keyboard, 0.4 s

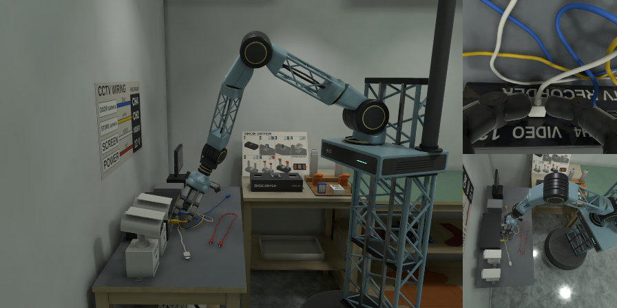R -199 558 1474, -47 88 -7, 5 -6 -100, 13, tips 0 -21 159, 30 94 176, 0 15 161, -30 95 176. Camera 611, 0 21 98, 100 -1 0

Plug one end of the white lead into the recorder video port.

> a9 f1 q2 x13
